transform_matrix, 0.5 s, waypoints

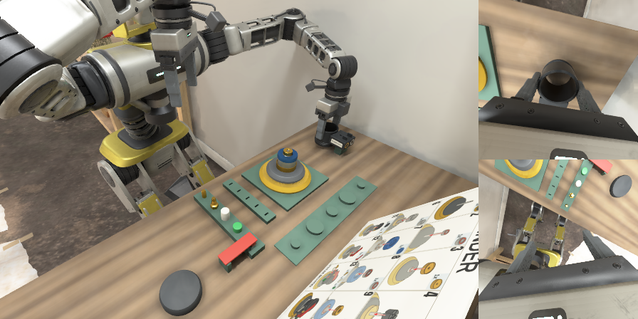R 230 -52 1071, 0 0 -100, 50 -87 0, 92. L 413 361 833, 0 0 -100, 22 97 0, 67. Base. Camera 639 -371 1289, -50 60 -63, 78 63 -1
right matrix: 0.867 0.498 -0.003 0.230 0.498 -0.867 0.001 -0.052 -0.002 -0.002 -1.000 1.071; gripper: 0.092
left matrix: -0.975 0.223 0.000 0.413 0.223 0.975 -0.001 0.361 0.000 -0.001 -1.000 0.833; gripper: 0.067
base: 0.000 0.000 0.000

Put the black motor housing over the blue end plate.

right matrix: 0.867 0.498 -0.002 0.229 0.498 -0.867 0.002 -0.052 -0.001 -0.003 -1.000 1.072
left matrix: -0.638 0.770 -0.002 0.405 0.770 0.638 0.002 0.266 0.003 0.000 -1.000 0.895; gripper: 0.057
